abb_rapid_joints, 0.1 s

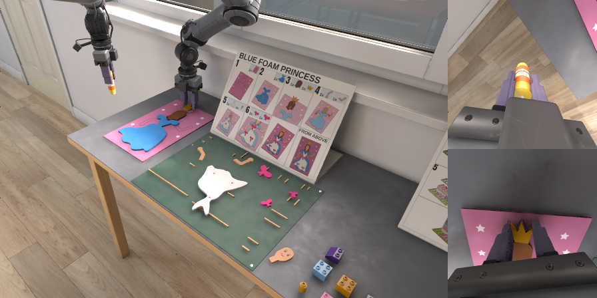R joints 49 15 -94 69 -59 -31 -39, 395 -69 737, 0 0 -100, -8 -100 0, 34. L joints 61 49 -107 110 -58 -31 75, 322 233 829, 1 0 -100, -94 -34 -1, 26. Torso joints 534. Base. Camera -641 -607 1391, 75 28 -60, 36 -93 0
T_ROB_R: MoveAbsJ [48.8,15.2,-94.2,68.9,-59.0,-30.9,-39.0], vmax, fine, tool0;
T_ROB_R: g_MoveTo 34.2;
T_ROB_L: MoveAbsJ [61.3,48.6,-106.6,109.6,-57.9,-30.6,75.0], vmax, fine, tool0;
T_ROB_L: g_MoveTo 25.9;
Set_torso [533.6];
Set_base [0.0,0.0,0.0];

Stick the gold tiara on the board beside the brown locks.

T_ROB_R: MoveAbsJ [48.4,14.5,-94.8,66.9,-57.6,-30.3,-40.7], vmax, fine, tool0;
T_ROB_R: g_MoveTo 55.2;
T_ROB_L: g_MoveTo 15.0;
